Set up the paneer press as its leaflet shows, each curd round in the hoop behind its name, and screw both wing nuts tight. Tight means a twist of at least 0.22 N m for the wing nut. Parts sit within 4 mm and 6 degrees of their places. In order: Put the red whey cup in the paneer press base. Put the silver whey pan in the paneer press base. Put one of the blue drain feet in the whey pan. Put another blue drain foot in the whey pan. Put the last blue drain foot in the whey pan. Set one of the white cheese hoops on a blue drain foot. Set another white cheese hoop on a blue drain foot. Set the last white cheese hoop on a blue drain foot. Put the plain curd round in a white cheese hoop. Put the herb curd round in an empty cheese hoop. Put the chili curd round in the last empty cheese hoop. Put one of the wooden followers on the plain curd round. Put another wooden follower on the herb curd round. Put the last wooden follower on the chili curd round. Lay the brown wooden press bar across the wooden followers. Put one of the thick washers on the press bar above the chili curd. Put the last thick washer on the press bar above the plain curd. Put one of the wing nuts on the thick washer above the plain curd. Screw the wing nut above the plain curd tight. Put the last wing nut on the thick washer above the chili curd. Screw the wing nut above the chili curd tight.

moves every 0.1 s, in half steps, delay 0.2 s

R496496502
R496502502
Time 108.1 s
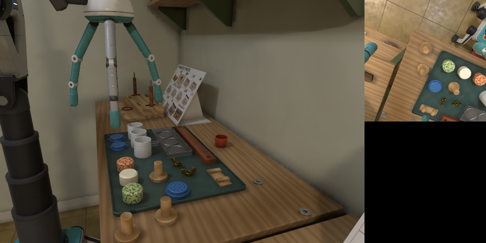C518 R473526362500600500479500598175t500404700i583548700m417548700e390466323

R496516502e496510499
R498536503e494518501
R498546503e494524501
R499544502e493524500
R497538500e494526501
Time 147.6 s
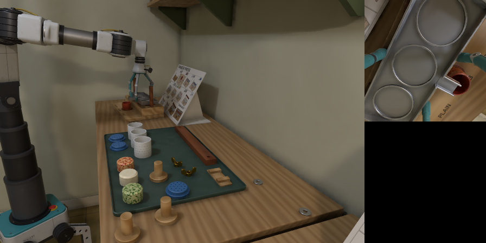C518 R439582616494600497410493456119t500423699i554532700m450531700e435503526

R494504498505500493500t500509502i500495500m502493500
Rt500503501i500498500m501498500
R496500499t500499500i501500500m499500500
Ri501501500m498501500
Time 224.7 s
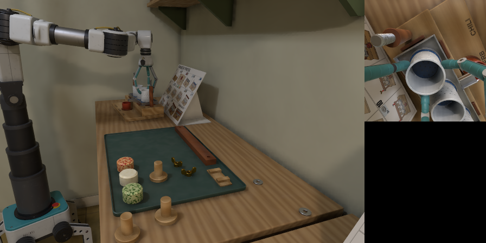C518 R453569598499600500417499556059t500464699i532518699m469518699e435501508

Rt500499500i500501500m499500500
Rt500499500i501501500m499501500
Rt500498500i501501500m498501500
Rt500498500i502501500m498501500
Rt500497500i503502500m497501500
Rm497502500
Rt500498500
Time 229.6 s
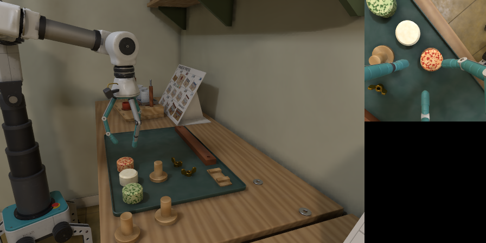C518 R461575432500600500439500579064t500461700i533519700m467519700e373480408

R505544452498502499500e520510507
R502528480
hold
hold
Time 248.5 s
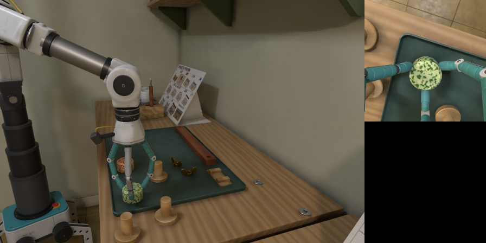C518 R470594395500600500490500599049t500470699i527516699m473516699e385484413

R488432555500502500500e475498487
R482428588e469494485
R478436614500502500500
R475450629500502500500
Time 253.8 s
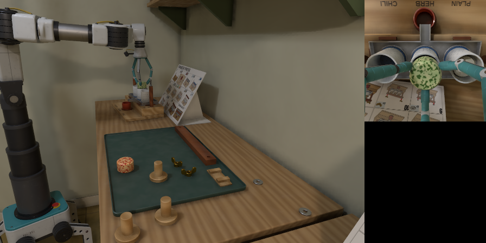C518 R444560617501600501507499600050t500469699i528516699m473516699e432494526

R497518500t500502499i496498499m504498499
R497514500
R497510500
Rt500501500i498499500m502499500
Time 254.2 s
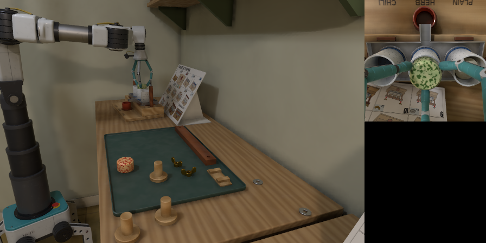C518 R444563617501600501507499600051t500469700i528517699m473516700e432496526

R496500499t500500501i499500500m501500500
R496498499t500499500i501501500m499501500
Rt500498500i501501500m499501500
Rt500497500i502501500m498501500
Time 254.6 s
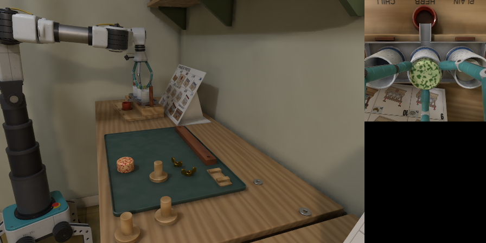C518 R444565617501600501507499600052t500468699i528517699m472516700e432497525

Rt500497500i503501500m497501500
Rt500496500i503501500m496502500
Ri502501500
hold
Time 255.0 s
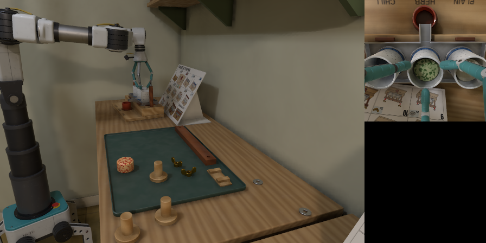C518 R444565617501600501507499600057t500465700i530518699m470518700e432497525

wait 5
R497498498
hold
hold
hold
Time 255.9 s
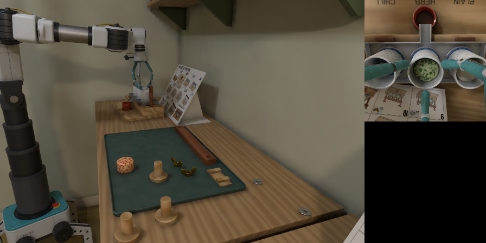C518 R444565617501600501507499600062t500463699i532519699m467519700e432497525

hold
R497482498
R496468492
R492456463
R488458430t500499500i501501500
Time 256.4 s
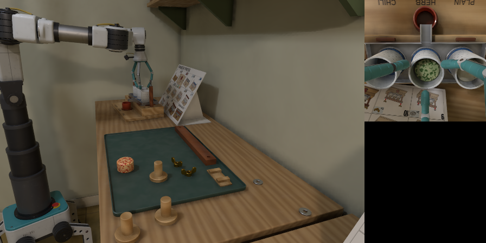C518 R444564617501600501507499600062t500463699i532519699m467519700e432497525

R486470395
R483486375e517496375
R482502367e511500370
R481510364e503502367
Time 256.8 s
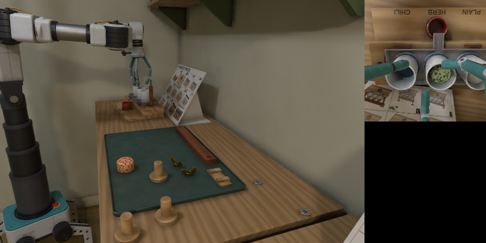C518 R443558605502600501507499600063t500462699i533519699m467519700e434494515

R484514364e494504366
R488516364
R493516365
R494516363
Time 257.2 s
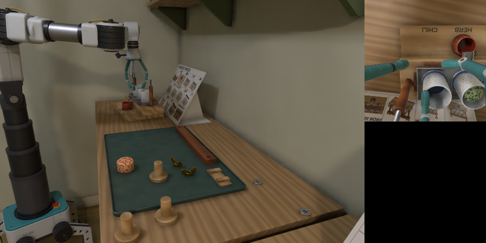C518 R440560582502600501507499600063t500462699i533519699m467519700e436495492

R498514364
R501514364
R503514365
R505514364
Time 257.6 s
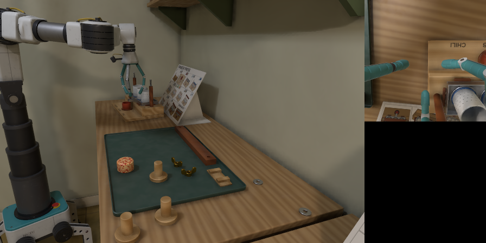C518 R440563559501600501507499600063t500462699i533519699m467519700e431495469

R505516364
R508516364
R510516365
R513514364497500500500
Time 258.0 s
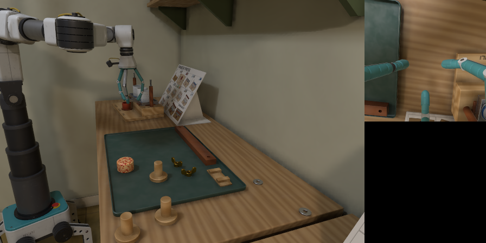C518 R442566535501600501507499600063t500462699i533519699m467519700e422493448

R514514366
R515514364
R515514364499500502500e412472423
R515514364e412476430
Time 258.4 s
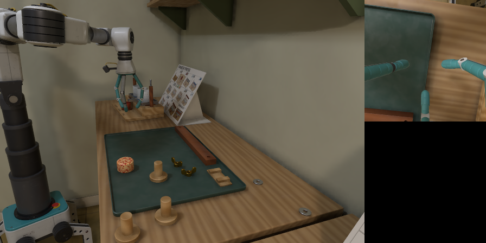C518 R445569512501600501507499600063t500462699i533519699m467519700e408489430

R515514364
R515514364
R514514366
R515514364
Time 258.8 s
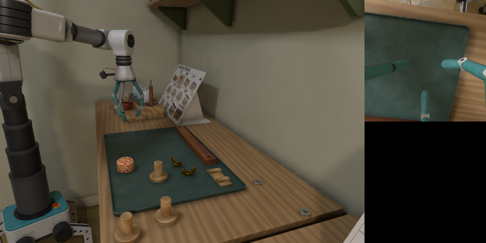C518 R448572489500600501507499600063t500462699i533519699m467519700e394484418

R517516365
R516516367e444486475
R514518366e451490480
R514522366e462494485
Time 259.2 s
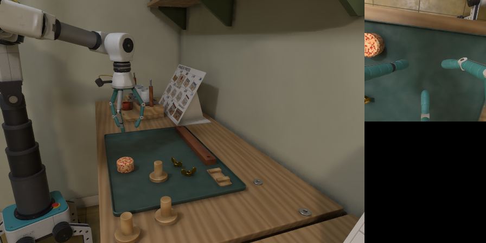C518 R451575466500600501507499600063t500462699i533519699m467519700e381480412

R515530371e471494489
R514538383e485502494
R508542415e500500500
R505538447e506504502
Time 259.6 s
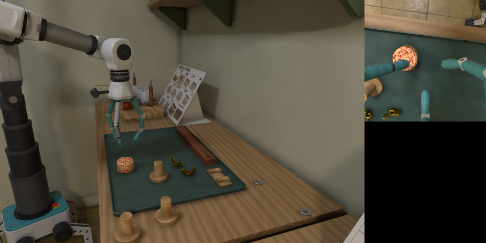C518 R454580444500600501507499600063t500462699i533519699m467519700e374478409

R501524478
R499512494
hold
hold
